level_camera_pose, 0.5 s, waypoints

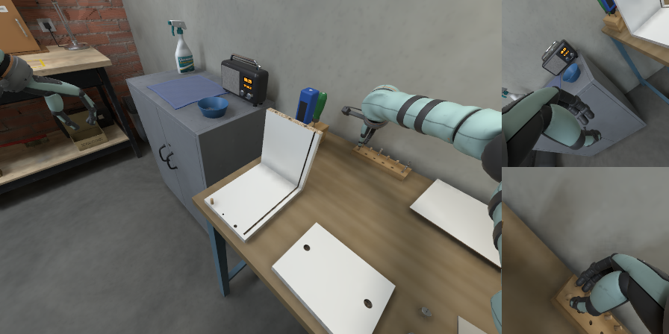R 411 384 565, 0 100 0, 72 0 69, 17, tips 12 25 105, 20 53 105, 6 54 106. L -386 253 409, 0 100 0, -58 0 -82, 18, tips 13 -24 105, 20 -55 105, 6 -55 105. Base. Head -14 32. Camera 441, 3 68 73, 100 -4 0
R603596391500600500572500569017t500500500i500500500m500500500 L404563352500600500442500418018t500500500i500500500m500500500 B500500500 E500500

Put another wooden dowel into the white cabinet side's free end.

R602601391500600500572500569017 Lt500500499i500501500
